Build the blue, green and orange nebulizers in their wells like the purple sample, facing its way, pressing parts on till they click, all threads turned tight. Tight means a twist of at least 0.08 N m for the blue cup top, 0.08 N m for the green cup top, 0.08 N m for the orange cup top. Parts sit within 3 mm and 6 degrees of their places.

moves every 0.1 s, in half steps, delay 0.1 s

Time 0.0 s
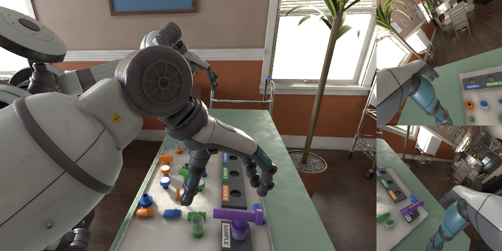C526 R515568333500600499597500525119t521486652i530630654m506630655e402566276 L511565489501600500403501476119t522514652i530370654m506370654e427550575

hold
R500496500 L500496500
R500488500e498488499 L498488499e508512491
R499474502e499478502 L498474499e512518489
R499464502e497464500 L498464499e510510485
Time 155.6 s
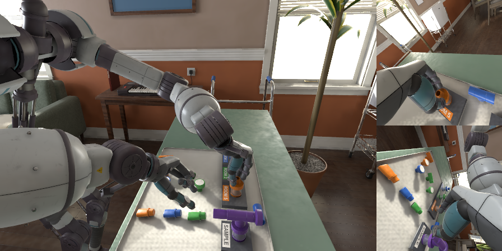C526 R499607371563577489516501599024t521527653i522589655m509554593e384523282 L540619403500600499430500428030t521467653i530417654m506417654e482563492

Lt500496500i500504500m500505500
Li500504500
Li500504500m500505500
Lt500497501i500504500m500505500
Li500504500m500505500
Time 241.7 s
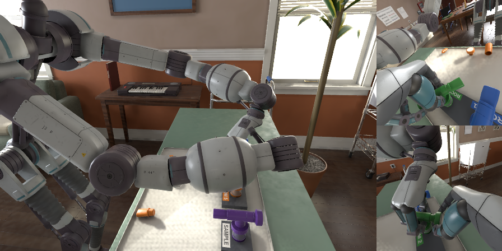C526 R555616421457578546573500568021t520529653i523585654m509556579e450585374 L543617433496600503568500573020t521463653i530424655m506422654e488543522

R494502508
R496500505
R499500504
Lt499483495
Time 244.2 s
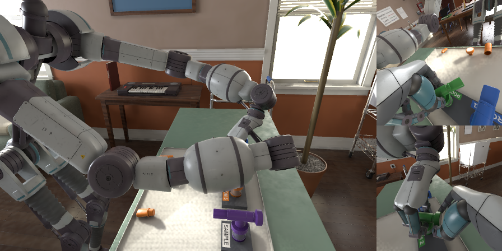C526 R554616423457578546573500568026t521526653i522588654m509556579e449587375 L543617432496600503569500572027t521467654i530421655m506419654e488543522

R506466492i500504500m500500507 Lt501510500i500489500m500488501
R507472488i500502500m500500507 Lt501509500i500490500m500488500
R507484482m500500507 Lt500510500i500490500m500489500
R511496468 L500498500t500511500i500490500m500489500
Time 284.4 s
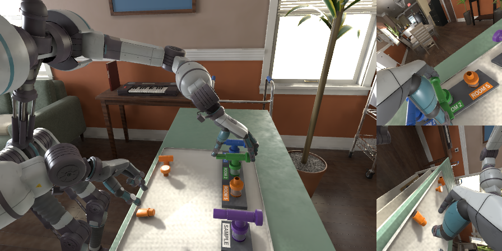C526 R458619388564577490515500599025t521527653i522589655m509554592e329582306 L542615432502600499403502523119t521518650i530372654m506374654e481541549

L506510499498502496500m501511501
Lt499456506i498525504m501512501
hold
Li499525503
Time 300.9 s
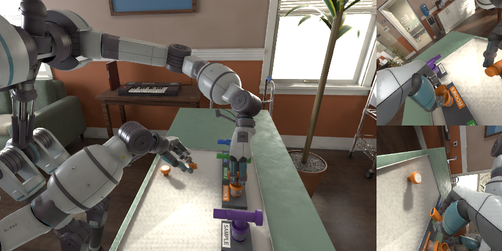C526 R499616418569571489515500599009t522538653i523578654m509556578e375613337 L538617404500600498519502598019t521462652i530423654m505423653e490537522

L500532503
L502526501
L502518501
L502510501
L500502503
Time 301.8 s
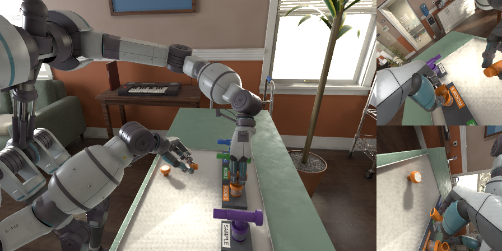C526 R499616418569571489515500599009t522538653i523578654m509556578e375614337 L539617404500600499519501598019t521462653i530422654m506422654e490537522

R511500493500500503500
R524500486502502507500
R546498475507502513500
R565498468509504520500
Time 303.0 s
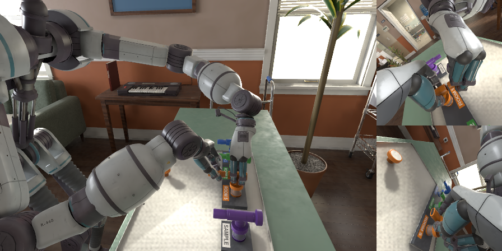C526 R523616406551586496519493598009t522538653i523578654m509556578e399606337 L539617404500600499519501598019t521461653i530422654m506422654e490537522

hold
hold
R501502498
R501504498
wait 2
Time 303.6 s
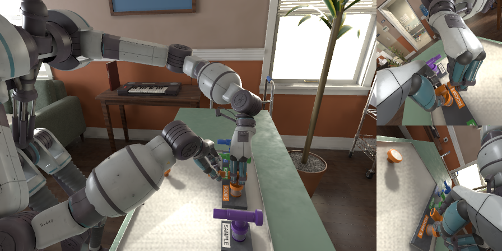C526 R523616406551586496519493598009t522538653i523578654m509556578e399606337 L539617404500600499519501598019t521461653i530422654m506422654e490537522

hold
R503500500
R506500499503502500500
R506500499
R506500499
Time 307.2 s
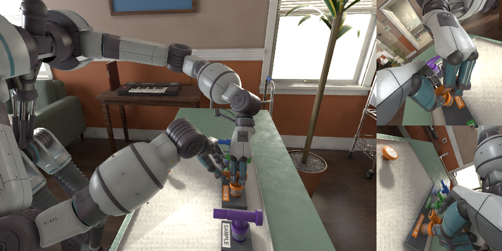C526 R526612406553585497517492598024t522527653i522589654m509554584e402605337 L539617404500600498518502598019t521462653i530423654m506422654e490536523

R436488531498484490500m500500506
R420500541496480486500m500501504e447514486 L500504500
R410504548495476483500t500499500e437514485
R404506551495474483500e436512484
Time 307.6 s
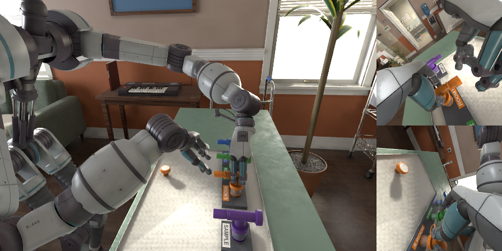C526 R512610413560580502505494600034t521520653i521596654m509554592e394606333 L538617404500600498518502598019t521461653i530422654m505422654e490536523

R406504550497474482500e435504481
R407508548498474483500e434502483
R407508551498474483500m500500501e434500483
R406514550500474484500e434498483
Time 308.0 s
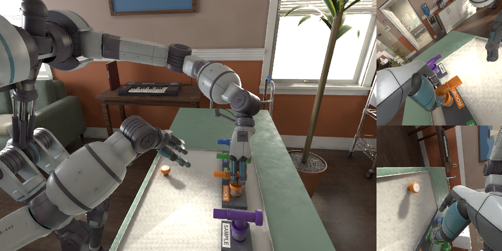C526 R492610424569572512486497599035t521520653i521596654m509554592e380608330 L538617404500600498518502598019t521461653i530422654m505422654e490536523

R408522549501474483500e431498483
R419534543503476484500e435496485
R433542535503480487500
R453538523502486491500
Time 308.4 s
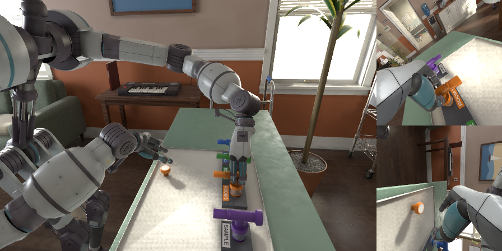C526 R474615435574563524469500595035t521520653i521596654m509554593e366607327 L538617404500600498518502598019t521461653i530422654m505422654e490536523

R472526516501492496500
R488512508
hold
hold
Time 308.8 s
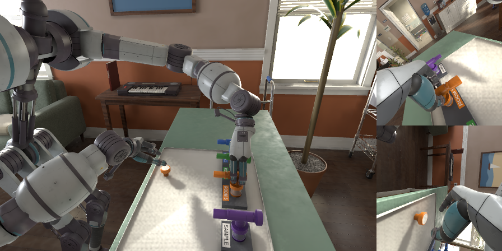C526 R468620438574560529464500593035t521520653i521596654m509554593e360607325 L538617404500600498518502598019t521461653i530422654m505422654e490536523

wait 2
R498506499
R497514497500498500500
R501524498
R507532501
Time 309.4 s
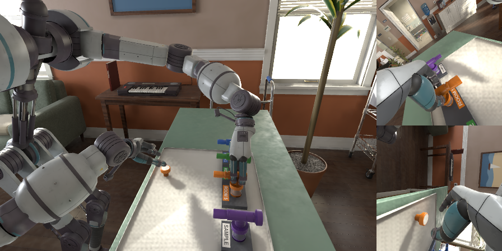C526 R468621438574561529463500593035t521520653i521596654m509554593e359606325 L538617404500600498518502598019t521461653i530422654m505422654e490536523

R512540504 Lt503474491m501510496
R515544507
R516542505e499514517
R513534503
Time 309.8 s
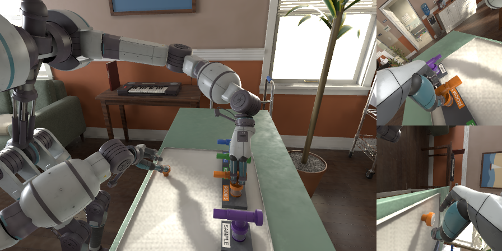C526 R470629438574560529463500593035t521520653i521596654m509554593e359607326 L538617404500600498518502598019t521461653i530422654m506422654e490536523

R509524502
R506514502
R502506501
R500502500
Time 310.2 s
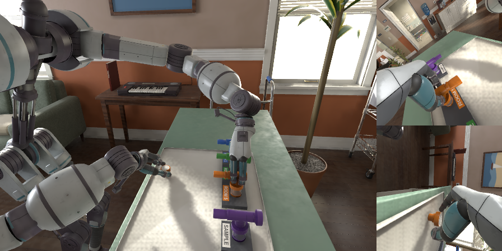C526 R472634439574560529463500593035t521520653i521596654m509554593e359609328 L538617404500600498518502598019t521461653i530422654m506422654e490536523

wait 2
Rt500504500i500497500 Lt502477493i500515496m500509497
Rt500505500i500495500 Lt502479494i500513496m500508497
Rt500505500 Lt502481494i500512496
Rt500504500i501496500 Lt502482494m501507497
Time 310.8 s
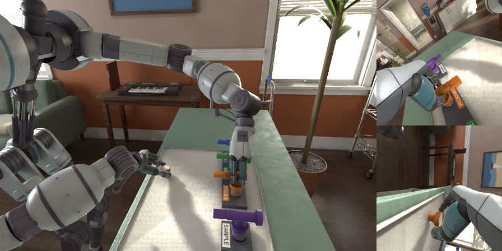C526 R472634439574560529463500593031t521523653i522593654m509554593e359609328 L538617404500600498518502598019t521462653i530422654m505422654e490536523

Rt500504500i501496500 Lt502483495i500511497
Rt500504500i501496500 Li500510497
Rt500504500i500496500 Lt501484496m500506498
Rt500504500i500496500
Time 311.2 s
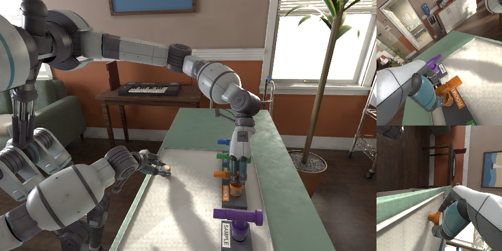C526 R472634439574561529463500593024t522527653i523588654m509554593e359609328 L538617404500600498518502598019t521462653i530422654m506422654e490536523

Rt500502500i500499500
Rt500508498i501493498m500500497
Rt501514497i502487497m500499496
Rt501515496i502485497
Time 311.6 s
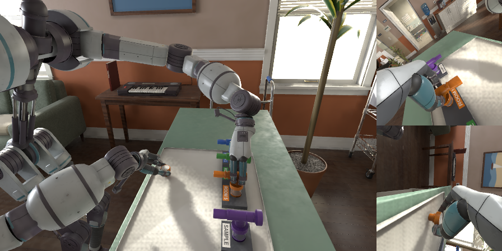C526 R472634439574560529463500593021t522529653i523587654m509555592e359609328 L538617404500600498518502598020t521462653i530422654m506422654e490536523

R501496498t501516497i502485497m500500496 L500504500502502501500
R504488495499502502500i502484497m500500496 L500504500502506501500
R511474486497506507500m500500496 L500504500500512500500
R520456472496512515500m500500496 L500504500500520500500
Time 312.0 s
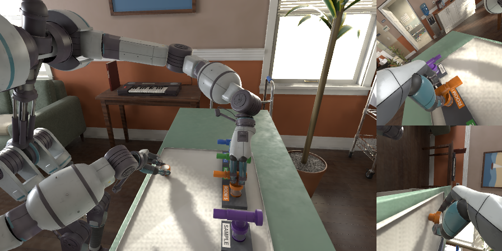C526 R472633439574561529464500593019t521531653i523586654m509554587e360609328 L538617404500600499519501598020t521462653i530422654m506422654e490537522

R534438455494518523500 L502504501500528500500e501508473
R545424438490524531500m500500496 L502504501500534500500
R555414426490530538500 L503504500500538500500
R558410419492534542500m500501497 L501506498502538501500
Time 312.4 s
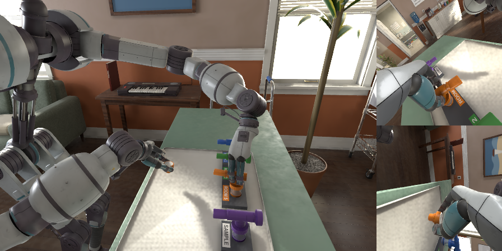C526 R478622430567572517475500597019t521530653i523586655m509554583e369607327 L539617404500600498537501593020t521462653i530422654m506422654e490538518

R561416415496534543500e603470491 L500504500502538501500
R562428414497534544500e597466491 L502504501500540500500
R562446414499534546500m500501499 L502504501500538500500
R565462414502534545500 L501504498502534501500
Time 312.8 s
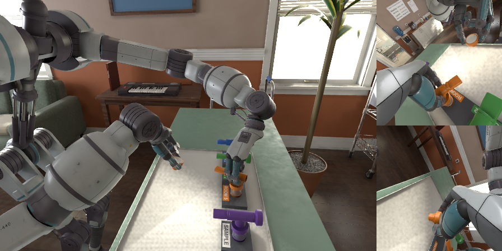C526 R489605412544590500499500600020t521530653i523586655m509555580e389601324 L539617404500600498561501580019t522462653i530422654m506423654e491540508

R563482412506534543500 L501504498502526501500
R562492411507534542500 L501504498502520501500e499494466
R563498412509534543500 L500504500500512500500
R567502415513534541500
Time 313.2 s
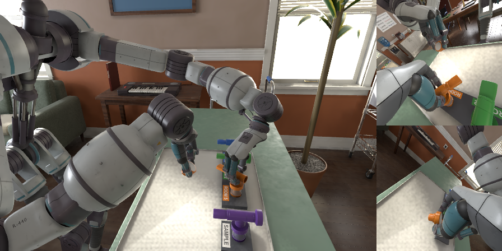C526 R500600393513599497523500597020t521530653i523586655m509556579e402594323 L539617404499600499575502566019t522462653i530422654m506423654e491540500

R572508424514534540500
R579514435515534538500
R585518446518534538500
R591524455521534535500
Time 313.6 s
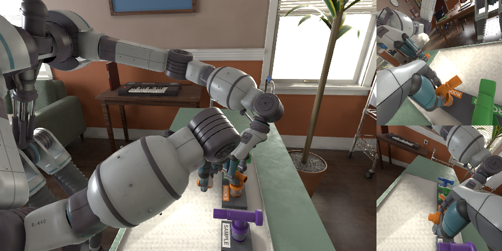C526 R514601378483598508546500589020t521530653i523586655m509556579e414589325 L539617404500600499576501565020t522462653i530422654m506423654e491540499

R594526463523532532500
R593528468524532530500
R586528477521530525500 Lt500485496i499509497
R576530492518524519500
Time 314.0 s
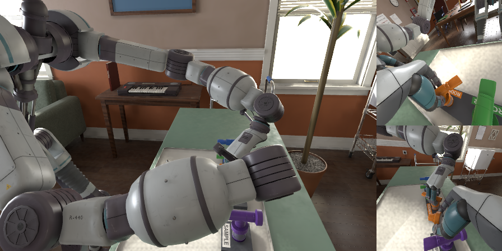C526 R532605370463588532566500576020t521530653i523586655m509556579e429584333 L539617404500600499576501565020t522462653i530422654m506423654e491540499

R565528515511516512500 L500504500
R555528534506510505500
R545526549
R540526556498502499500
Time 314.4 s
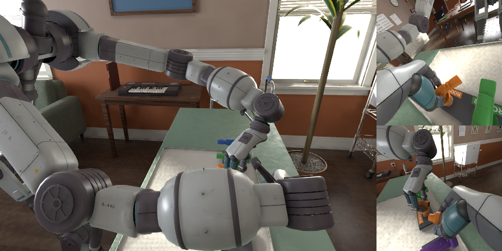C526 R546610372459579546575501566020t521530653i523586655m509556579e441579342 L539617404500600499576501565020t521462653i530422654m506423654e491540499

R537522553
R530520545
R519514536
R506510531
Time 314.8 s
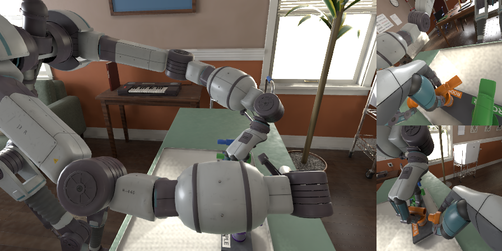C526 R553615383459579546575501566020t521530653i523586655m509556579e447577350 L539617404499600499576501565020t521462653i529422654m506423654e491540499

R495508525
R490504518
R494500511
R497500503 Lt499485496
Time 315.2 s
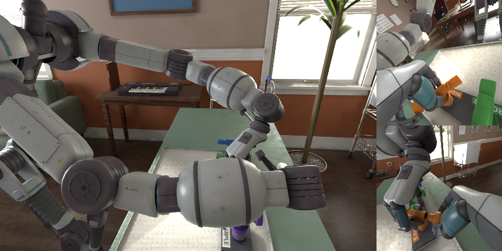C526 R553616388459579546575501566020t521530653i523586655m509556579e446579352 L539617404499600499576501565020t521462653i529422654m506423654e491540499

hold
hold
hold
R499502502503502503500
R499502502506504505500
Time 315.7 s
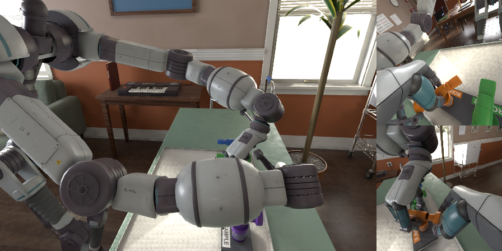C526 R552616389459579546575501566020t521530653i523586655m509556579e446580352 L539617404499600499576501565020t521462653i529422654m506423654e491540499

R497502503
R496500505
R495500506
R495502506
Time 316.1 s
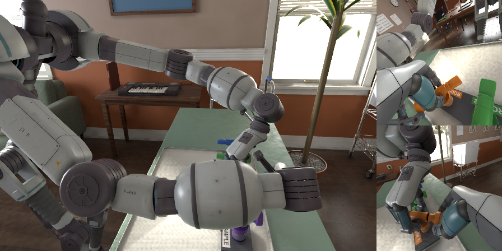C526 R552616390459577549576500564020t521530653i523586655m509556579e445581352 L539617404499600499576501565020t521462653i529422654m506422654e491540499

R495500506
R494500508 L501504498502502501500
R492500507500502500500
R492502507 L501504498500502500500
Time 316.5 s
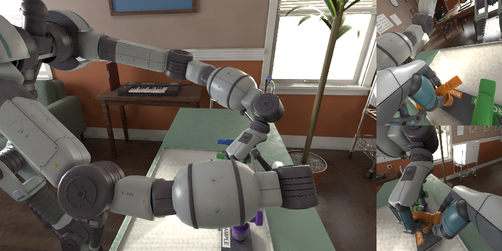C526 R550616391459577548576500565020t521530653i523586655m509556579e444582352 L539617404499600499577501564020t521462653i529422654m506422654e491540498

R494500508
R495500506
R496500505
R497500503t503516496
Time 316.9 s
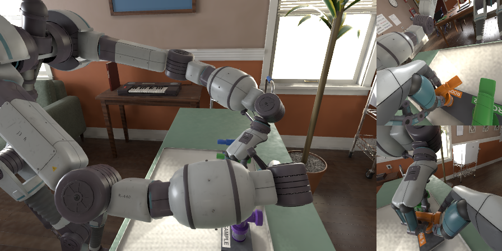C526 R549616393459577549577501564020t521530653i523586655m509556579e442585352 L539617404499600499577501564020t521462653i529422654m506422654e491540498

hold
R499502502
hold
hold
